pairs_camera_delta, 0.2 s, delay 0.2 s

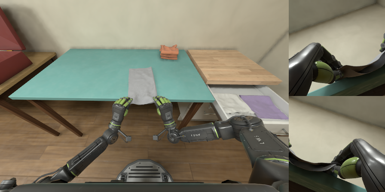R 64 20 567, -42 -65 64, -2 -69 -72, 0, tips 16 39 125, 20 52 126, 3 50 127, -13 47 122, -28 49 109. L -84 25 565, 43 -64 63, -2 69 72, 0, tips 15 -36 126, 22 -50 126, 4 -49 126, -13 -47 122, -27 -49 109. Base. Head 0 48. Camera 1255, 0 -67 -74

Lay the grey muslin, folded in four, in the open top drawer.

R: position x=+0 y=-27 z=-29 rotation rx=-1.1 ry=+0.3 rz=-0.3 thumb thumb_x=+1 thumb_y=+21 thumb_z=-9 index index_x=+0 index_y=-11 index_z=-4 middle middle_x=+1 middle_y=-9 middle_z=-5 ring ring_x=+0 ring_y=+1 ring_z=+0 little little_x=+0 little_y=+0 little_z=+0 | L: position x=-1 y=-28 z=-27 rotation rx=-1.1 ry=-0.6 rz=+0.1 thumb thumb_x=+2 thumb_y=-23 thumb_z=-8 index index_x=-2 index_y=+12 index_z=-5 middle middle_x=+0 middle_y=+6 middle_z=-3 ring ring_x=+0 ring_y=+0 ring_z=+0 little little_x=+0 little_y=-1 little_z=+0 | base forward=+0 left=+0 turn_left=+0.0
